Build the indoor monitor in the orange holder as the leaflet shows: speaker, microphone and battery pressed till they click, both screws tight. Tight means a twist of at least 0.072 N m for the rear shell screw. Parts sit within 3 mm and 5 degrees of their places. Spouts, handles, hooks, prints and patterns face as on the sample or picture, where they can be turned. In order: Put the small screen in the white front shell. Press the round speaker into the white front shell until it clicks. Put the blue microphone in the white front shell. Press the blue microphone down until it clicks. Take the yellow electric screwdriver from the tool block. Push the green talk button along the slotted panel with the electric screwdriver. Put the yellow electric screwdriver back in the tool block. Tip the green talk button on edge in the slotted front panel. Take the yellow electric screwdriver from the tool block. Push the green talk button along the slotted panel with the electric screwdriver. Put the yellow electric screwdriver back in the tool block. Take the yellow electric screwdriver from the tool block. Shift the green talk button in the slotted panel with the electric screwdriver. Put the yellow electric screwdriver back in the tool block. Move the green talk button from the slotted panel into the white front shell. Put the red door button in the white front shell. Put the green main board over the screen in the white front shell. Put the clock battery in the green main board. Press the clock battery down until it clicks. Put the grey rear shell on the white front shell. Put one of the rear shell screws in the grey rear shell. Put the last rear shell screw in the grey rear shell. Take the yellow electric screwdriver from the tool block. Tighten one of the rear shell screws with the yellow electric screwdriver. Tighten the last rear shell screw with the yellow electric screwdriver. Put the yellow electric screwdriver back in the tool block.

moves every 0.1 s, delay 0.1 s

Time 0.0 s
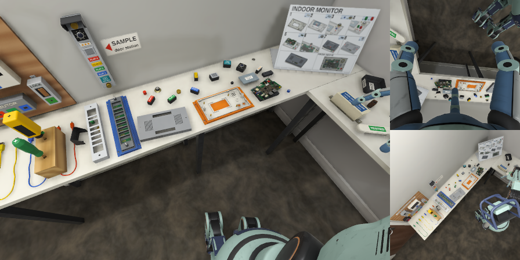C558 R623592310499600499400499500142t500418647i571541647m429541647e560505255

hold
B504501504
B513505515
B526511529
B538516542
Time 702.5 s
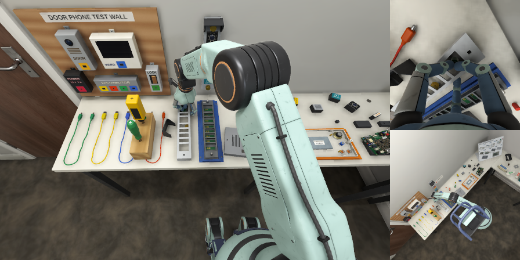C558 R487663379492599507595506529021t500489643i506503642m470524646e522551309

hold
R497499501
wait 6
R498499501t500499500i501501500m509488497
Rt500499501i502501501m509489498
Rt500498501i502501501m508489498
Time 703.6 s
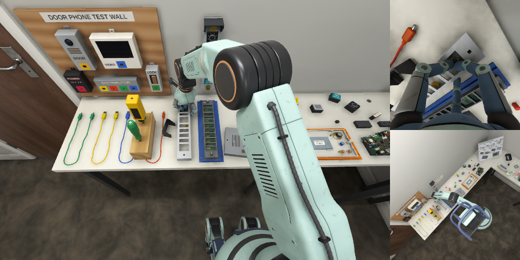C558 R487662379492599507595506530024t500488644i508504643m469524647e522550309

R498500501i502501501
Ri502501501m507490498
R499500501t500499500
hold
hold
hold
hold
Ri501500500
Rm507491498
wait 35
Rm506491498
Rt500499501i501501501
R499500500
Rm505492499
R499500500t500499500
hold
Ri501501500
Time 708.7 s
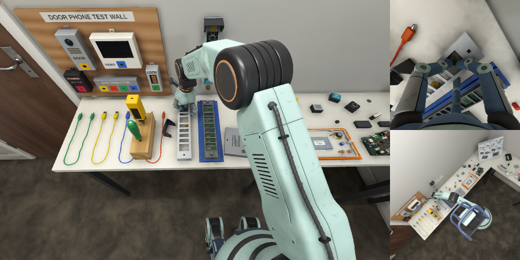C558 R488662379492599508595506529027t500485645i511506644m469523647e522550309

R499501499
R500501499
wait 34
R499501500
R499502500
R499503500
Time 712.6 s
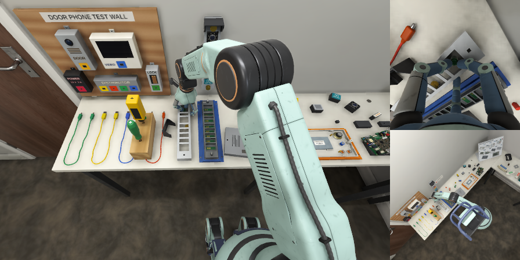C558 R488663378492599508595506529027t500485645i511507644m470522647e522550309

hold
R498503500
hold
R499503500
R499504500
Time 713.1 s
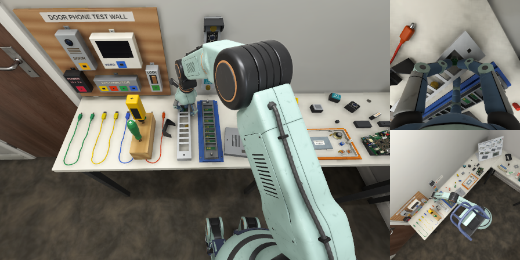C558 R488663378492599508595506529027t500485645i511507644m471522646e522551309

hold
R498503500
hold
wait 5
R498503499
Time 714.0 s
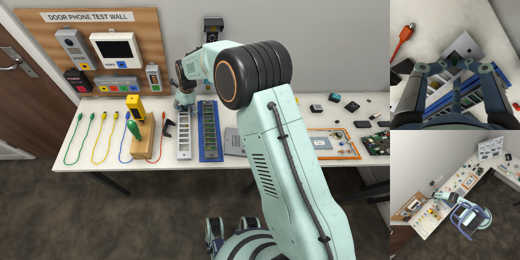C558 R488663378492599508595506529027t500485645i511507644m471522646e522551309

R498503499500500501500
R498503500499500502500
R498503500
R498503499499501502500
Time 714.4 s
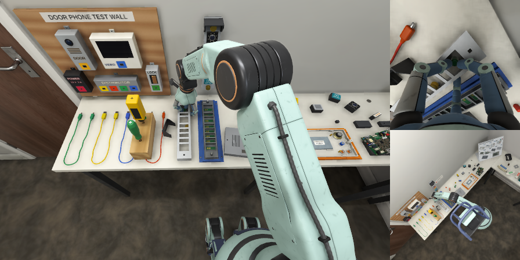C558 R488663378491599507595507530027t500485645i511507644m472522646e522551309

hold
R498503500499500501500
R497503499499500501500
hold
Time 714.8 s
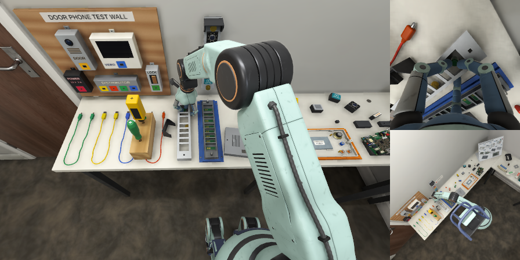C558 R488663378489599505595509530027t500485645i511507644m472523646e523551309

hold
hold
R498503500
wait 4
R498504500
hold
hold
hold
Ri501500501
hold
hold
R497504500
hold
hold
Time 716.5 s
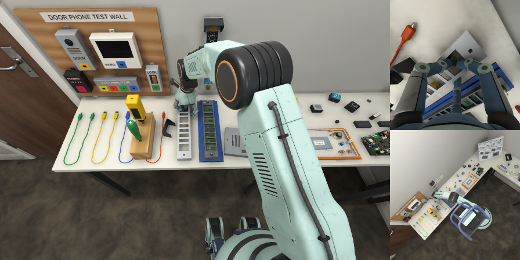C558 R488664378489599505595509529026t500485645i511506644m472523646e523551310

Rt500501500i500499500m503491499
Rt500504499i497498498m506489498
hold
Ri496498498m506489498
